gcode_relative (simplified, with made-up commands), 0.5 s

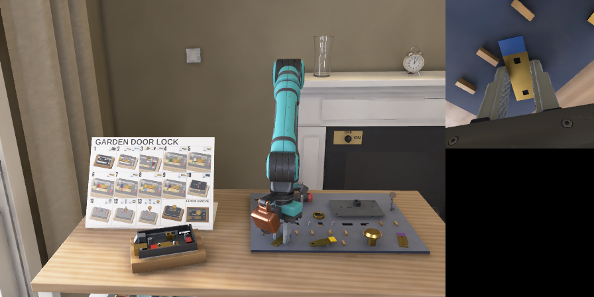R 710 -59 26, 0 0 -100, 60 80 0, 24. Camera 1789 -126 681, -94 -9 -33, -8 100 -3

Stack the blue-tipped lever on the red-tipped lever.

G91 G1 X5.1 Y-16.6 Z57.1 A0.0 B0.2 C12.7 S0.3
